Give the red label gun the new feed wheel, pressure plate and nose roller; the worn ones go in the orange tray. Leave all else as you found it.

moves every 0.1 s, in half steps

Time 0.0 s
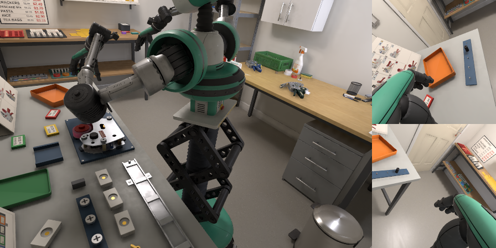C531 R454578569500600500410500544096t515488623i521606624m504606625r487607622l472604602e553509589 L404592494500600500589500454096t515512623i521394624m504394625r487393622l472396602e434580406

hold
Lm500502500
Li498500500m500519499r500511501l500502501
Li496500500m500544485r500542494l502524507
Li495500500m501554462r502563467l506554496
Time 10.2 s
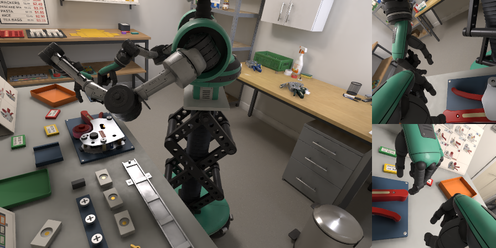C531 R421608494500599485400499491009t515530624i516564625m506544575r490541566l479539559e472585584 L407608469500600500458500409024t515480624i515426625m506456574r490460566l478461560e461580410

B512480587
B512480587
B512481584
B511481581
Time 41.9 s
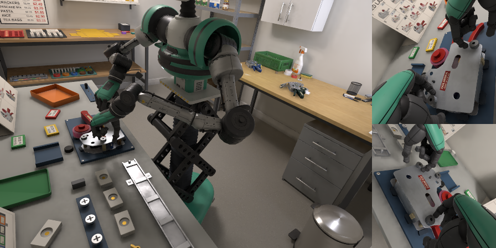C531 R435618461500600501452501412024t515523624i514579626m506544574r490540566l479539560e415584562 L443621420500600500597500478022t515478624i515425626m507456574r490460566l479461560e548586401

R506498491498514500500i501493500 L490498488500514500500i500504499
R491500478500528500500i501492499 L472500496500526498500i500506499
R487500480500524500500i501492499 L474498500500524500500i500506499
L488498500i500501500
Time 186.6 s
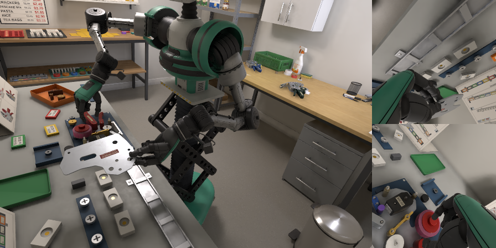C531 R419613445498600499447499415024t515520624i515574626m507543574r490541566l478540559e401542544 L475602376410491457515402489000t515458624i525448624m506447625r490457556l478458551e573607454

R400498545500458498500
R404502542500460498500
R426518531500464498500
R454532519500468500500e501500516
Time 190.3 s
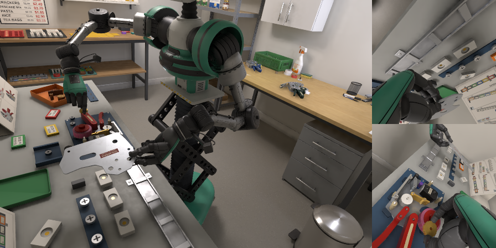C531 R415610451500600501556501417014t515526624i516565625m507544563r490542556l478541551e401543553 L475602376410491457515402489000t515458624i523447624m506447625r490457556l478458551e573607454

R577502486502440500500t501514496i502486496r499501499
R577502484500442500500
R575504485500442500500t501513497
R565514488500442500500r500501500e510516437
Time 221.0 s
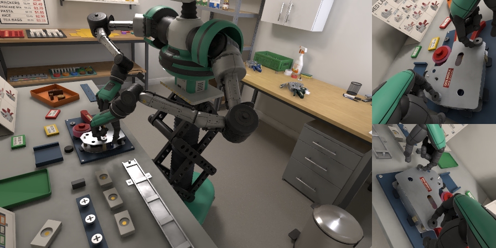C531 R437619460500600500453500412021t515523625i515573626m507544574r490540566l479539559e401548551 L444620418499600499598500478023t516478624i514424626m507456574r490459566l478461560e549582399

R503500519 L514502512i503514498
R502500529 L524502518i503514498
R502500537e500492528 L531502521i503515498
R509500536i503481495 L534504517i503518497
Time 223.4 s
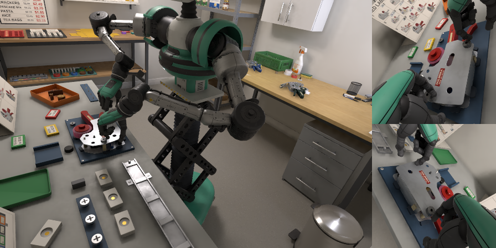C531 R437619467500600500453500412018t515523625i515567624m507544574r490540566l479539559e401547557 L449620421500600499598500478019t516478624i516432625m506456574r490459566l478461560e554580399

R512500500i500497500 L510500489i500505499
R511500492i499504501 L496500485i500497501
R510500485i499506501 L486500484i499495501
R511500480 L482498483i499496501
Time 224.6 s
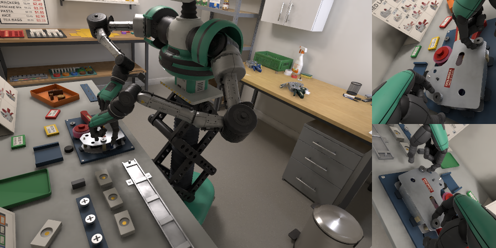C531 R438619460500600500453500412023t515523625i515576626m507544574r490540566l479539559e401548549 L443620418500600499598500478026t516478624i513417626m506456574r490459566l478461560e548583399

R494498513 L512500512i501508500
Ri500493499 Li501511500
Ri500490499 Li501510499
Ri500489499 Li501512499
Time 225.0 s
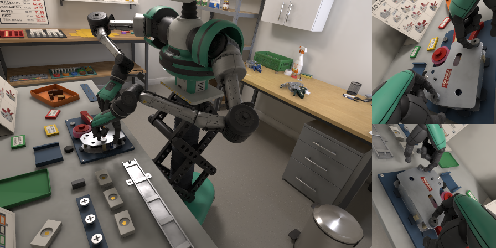C531 R437619460500600500454500411023t515523625i515578626m507544574r490540566l479539559e401547551 L444620419500600500598500478025t516478624i514421626m506456574r490459566l478461560e549583399

Ri500488498 Li502512499
Ri500487498 Li502513498
R503500505i501485498 Li502514498
Ri501485498 Li501515498
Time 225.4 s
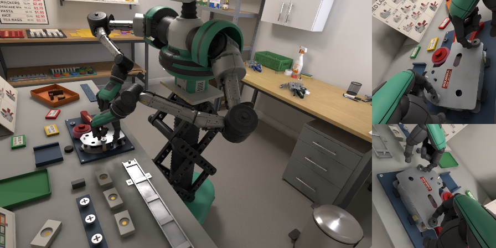C531 R437619460500600500453500411023t515523625i514577626m507544574r490540566l479539559e401547551 L444620419500600500598500478024t516478624i515423626m506456574r490459566l478461560e549583399

R503500509t501503500i501493499 L508498503t499498500i500506499
R491500519t501505499i501492499 L514498516t500498500
R478500521t501509498i502488498m500500498r500500498l500500498 L513500530t500494499i501510499m500500498r500500499l501499499
R464498486t501513497i502482497m500500497r500500497l501500497 L476500535t501489498i502516498m500500497r500500497l501500497
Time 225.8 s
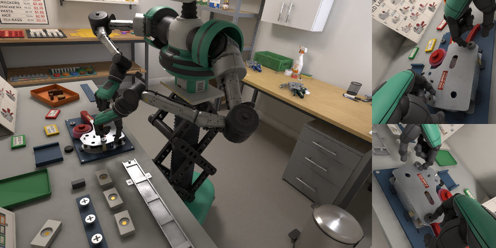C531 R434619462500600501453500412013t516530623i515572625m507544573r490540565l478539558e401547555 L445620422500600499598500478017t515474624i515428625m507456573r490459565l479461559e550583399

R464498446m500500497r500500497 L437500527t501488497i502516497m500500497l501500497
R487500443t500508498i501490498m500500497r500500497l501501497 L442498497t500488497i501512497m500500497r500500497l501500497
R519502467t499489502i498506502m500500502r500500502l500500502e500500462 L475500468t500493498m500500497r500500497l501499497
R540500476t502487503m500500502r500500502l500499503e502502460 L491498454t499511503i499492503m500500502r500500502l500500502
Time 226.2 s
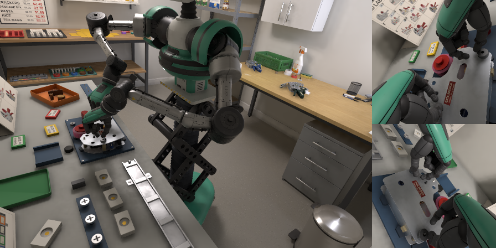C531 R432619454500600501453501412005t508534622i516564624m507544571r490540564l479539557e401547548 L436620422501600500597499478000t522460621i517442622m507456569r490460561l479460555e540587401

R548498479t505486503e502504462 L497498453t495515504m500500502r500500505l500501503
R556500517t508487503m499500502r500500502l500500502e502508490 L531498456t491519504i499492502
R560502556t514487504i500501500e498508524 L573500461t487521504m500500502l500500502
R532510556t516488504e498506538 L570498483t484528506
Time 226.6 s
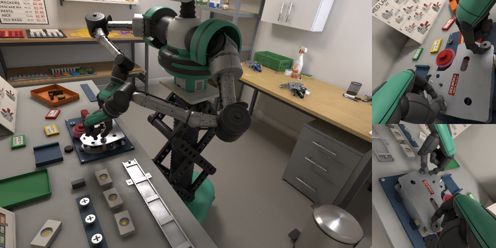C531 R440619459500600500454500411022t512521625i515572626m506544574r490540566l479539560e401547546 L441619416499600499598500479003t523462621i515432625m507456573r490460566l479461559e545584399

R490504527t508498501m500500501 L545504511t482534508
R464502523t502505499i500494499 L516506539t493508501m499500501
R455502527t499506499i500494499 L508508550t500495499i502508499
R452502497i499491499 L475512545t503492499i502509499m500500501
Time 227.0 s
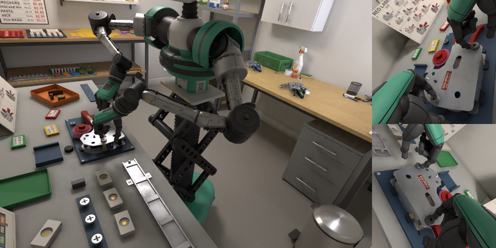C531 R434619462500600501454501411019t516524624i515572626m506544574r490540566l479539560e401547554 L444619422499600499598501479022t513479625i515428625m506456574r490460566l479461560e550583399

R461498451i500490499 L442512533t503494499i502509499
R489496444i500497500e500494451 L448502496i500503500
R522500465i500501500 L479500466i500499500
R540500478i500502500 L493498454i499498500
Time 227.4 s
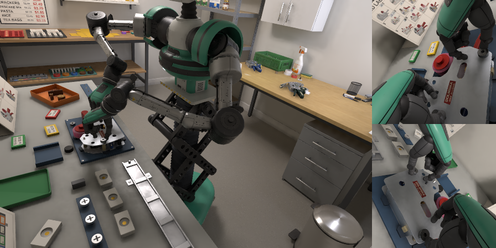C531 R432619454500600501453501412017t511523624i515566625m506544574r490540566l479539560e401546547 L436621422500600500598499478015t518475624i516434625m507456574r490460566l479461560e540587401

R544498481 L495496457
R546498515t509506500i500501500 L529496460t493497500
R541500551t508509499e498502526 L562500467
R510502554t502503500 L555502500t495494499
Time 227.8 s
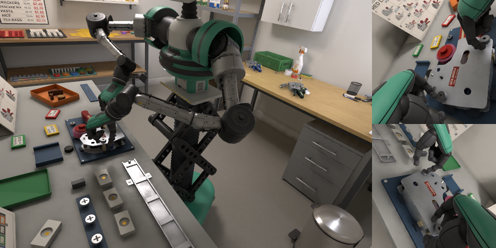C531 R441619458500600501454500411015t517526624i515568625m506544574r490540566l479539560e401548546 L443620414500600499598500478016t516475625i515432625m507456574r490460566l479461560e547583399

R479498533t499500500 L523498532t498498500
R462500524 L511500548t499500500
R454500525 L509502556t501501500i501505500
R450502494i499494499 L476502551i502513499
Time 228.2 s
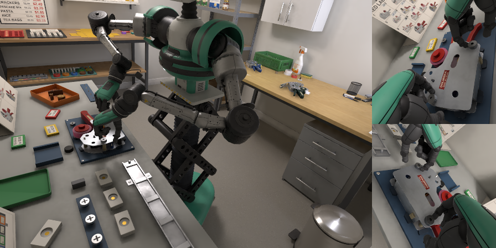C531 R434619462500600501454501411017t515526624i515572626m506544574r490540566l479539560e401547554 L445621422500600499598500478018t515475624i514426626m507456574r490460566l479461560e550583399

R461500453i499491499e499492467 L438498531i503515499
R490498446i500497500 L446498498i501504499
R522498465i499500500 L477500464i500499500
R538500476i500501500 L493500454
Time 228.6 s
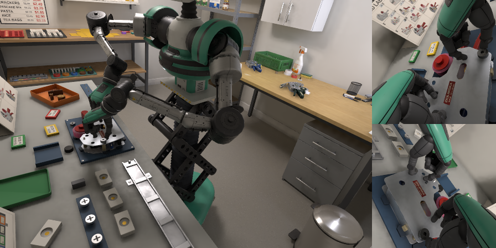C531 R432619454500600501453501412017t510523624i515568625m506544574r490540566l479539560e401546548 L436620423501600500597499478015t519475624i516434625m507456574r490460566l479461560e540587401

R544500479 L492498458i499498500
R547500511t510506500 L511500480
R541500547t510510500e499502522 L533502495t487498500
R510502550t503503500e495494544 L532506505t486497500
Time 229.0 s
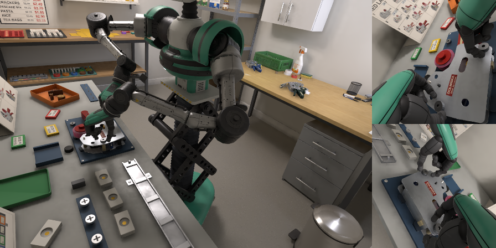C531 R441619458500600500454500411015t517526624i515568625m506544574r490540566l479539560e401548546 L439620419500600499598500478016t516475624i515432625m507456575r490460566l479461560e543585400

R477500531t499500500
R462498524 Lt500499500
R456500525 Lt502500500
R447502492i498493499 Lt503500500
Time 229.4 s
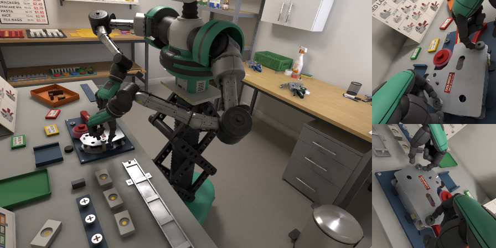C531 R435619462500600500454500411019t516526624i515575626m506544574r490540566l479539560e401546554 L440620419500600500598500478015t514474624i515432625m507456575r490460566l479461560e545585400

R455502452i499488498
R488500446i500495499e500496451
R525500468i500499500
R542498476i500501500
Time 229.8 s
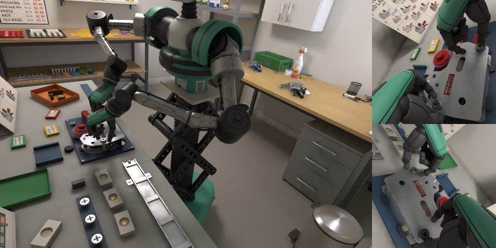C531 R433619454500600501453501412018t507523624i515568625m506544574r490540566l479539560e401546547 L440620420500600499598500478015t515474624i515432625m507456575r490460566l479461560e545585400

R544498481
R548498514t510506500
R547498550t513511500e499504522
R512500552t506505499e498498540 L502500498
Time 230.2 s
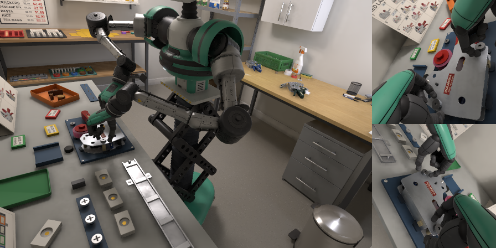C531 R441619459500600501454500411015t515526624i515568625m506544574r490540566l479539560e401547545 L440620419500600499598500478015t515474624i515432625m507456575r490460566l479461560e545585400

R477500531t501500500e498492540
R460500524
R454500523
R439502490t499499500i497499500
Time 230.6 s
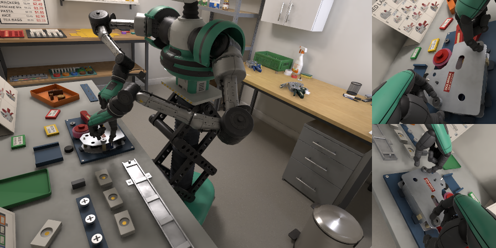C531 R439618461501600500457501410017t516526624i521572626m506544574r490540566l479539560e401546553 L441620419499600500598500478016t515474624i515430625m507456575r490460566l479461560e545585400

R428502454i495497500 Li500501500
R462502456i495493499e500494460
R517500472i499498499
R542498476
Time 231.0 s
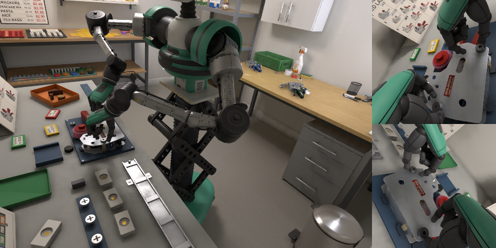C531 R432619455500600501453501412018t510523624i515568625m506544574r490540566l479539560e401545548 L439620420500600499598499478015t515474624i515432625m507456574r490460566l479461560e544585400

R543498474t503502500i500501500
R522498499t509506500
R501498531t512511500
R490500535t506508499
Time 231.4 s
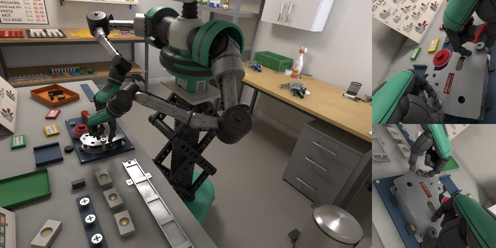C531 R436619456500600501453501412015t517526624i515569625m506544574r490540566l479539560e401547546 L440620419500600499598500478015t515474624i515432625m507456574r490460566l479461560e545585400

R495500519t501503500
Rt498499500
Rt497498500
hold
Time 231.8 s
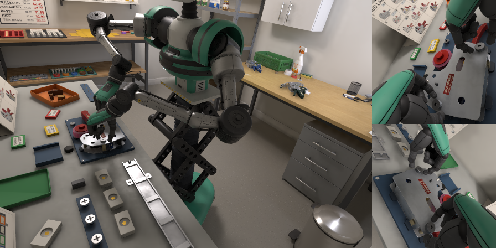C531 R436619457500600501453500412015t516526624i515569625m506544574r490540566l479539560e401547549 L440620420500600499598500478015t515474624i515432625m507456574r490460566l479461560e545585400

Rt499499500
L500500500
R500498500 L498500498
hold
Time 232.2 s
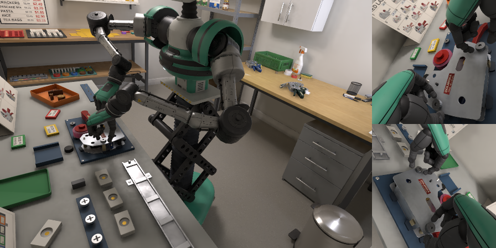C531 R436619457500600501453501412016t515526624i515569625m506544574r490540566l479539560e401547549 L440620419500600499598500478015t515474624i515432625m507456574r490460566l479461560e545585400

L500500498
hold
hold
L517498480
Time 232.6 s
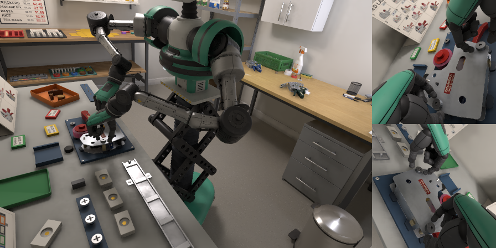C531 R436619457500600501453501412016t515526624i515569625m506544574r490540566l479539560e401547549 L440620419500600499598500478015t515474624i515432625m507456574r490460566l479461560e545585400

L532498465
L525500486
L511502522
L510502542i501506499
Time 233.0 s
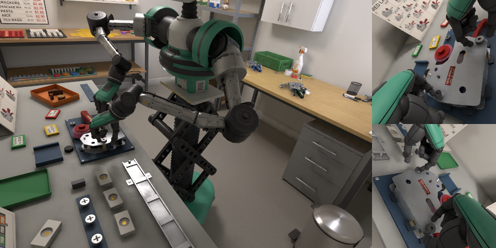C531 R436619457500600501453501412016t515526624i515569625m506544574r490540566l479539560e401547549 L444620416499600499598500479018t515474624i514426626m507456574r490460566l479461560e549583399

L510502550i502508499
L477502543i503513499
L441500527i502514498
L446498498i500502500
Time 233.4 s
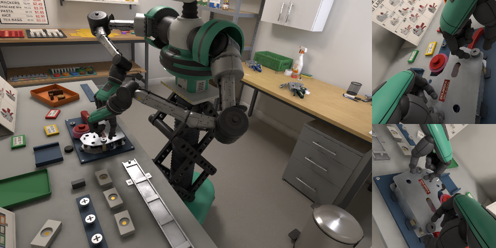C531 R436619457500600501453500412016t515526624i515569625m506544574r490540566l479539560e401547549 L438620424500600499598500478013t515474624i516436625m507456574r490460566l479461560e543587401

L474498470i499497500
L491498456i499496501
L493498452t495500500
L527500456t492500500
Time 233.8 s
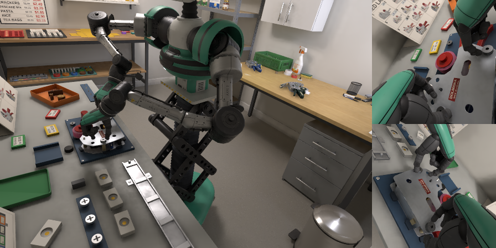C531 R436619458500600500453500412016t515526624i515569625m506544574r490540566l479539560e401547549 L436620419500600500598500478020t529479625i515432626m507456574r490460566l479461560e540586401

L563502461t487498500
L554504494t486495499
L524500528t496498500
L511498546
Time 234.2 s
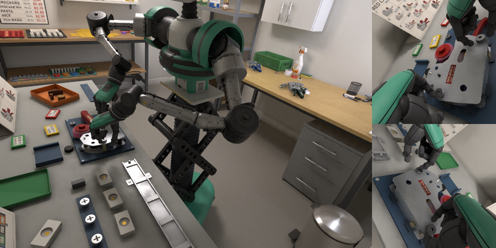C531 R436619456500600501453501412016t515526624i515569625m506544574r490540566l479539560e401547548 L444620416499600498598500479017t513474625i514429626m507456575r490460566l479461560e549583399

L509500556t502500500
L477502559i502506499
L441500537i503513498
L445496500
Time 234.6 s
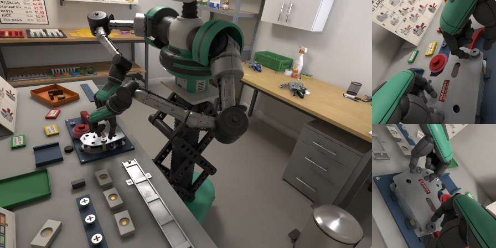C531 R436619458500600500453500412016t515526624i515569625m506544574r490540566l479539560e401547549 L437620425500600499598500478014t515474624i516433625m507456574r490460566l479461560e543587401

L475498468i499501500
L491500454i499499501
L491500456
L510500477t492501500
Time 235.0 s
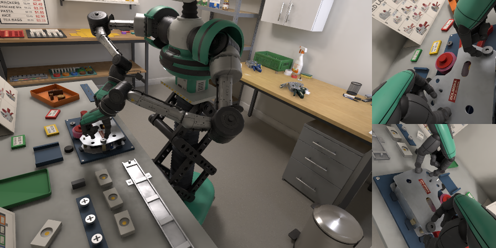C531 R436619458500600500453500412016t515526624i515569625m506544574r490540566l479539560e401547549 L435620419500600500598500478015t530475624i515432626m507456574r490460566l479461560e539587401

L533504495t486501501
L534508501t485501500
Lt487501500
L504498503t496500500
